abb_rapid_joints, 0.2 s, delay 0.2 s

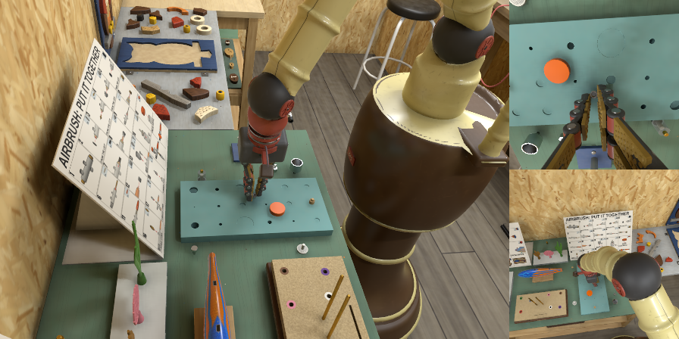R joints -28 26 22 100 -13 36 127, 513 218 50, 0 -15 -99, 100 3 -1, 10. Torso joints 256. Base. Camera 634 854 713, -13 -72 -68, -99 9 10
MoveAbsJ [-28.2,25.8,22.2,100.4,-12.5,36.2,126.9], vmax, fine, tool0;
g_MoveTo 9.7;
Set_torso [256.3];
Set_base [0.0,0.0,0.0];

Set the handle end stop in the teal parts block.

MoveAbsJ [-39.7,38.1,20.2,87.9,-32.3,62.1,150.6], vmax, fine, tool0;
g_MoveTo 7.1;
Set_base [0.0,-0.1,0.0];
